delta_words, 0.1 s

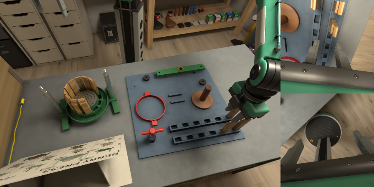R -376 354 666, 0 100 0, -95 0 30, 110. L 316 509 258, 0 100 1, 18 1 -98, 34. Base. Camera 684, -1 83 56, 100 2 0

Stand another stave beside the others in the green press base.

R right 0 tipaway 0 L right 23 down 7 near 9 tipaway 0 B500500500
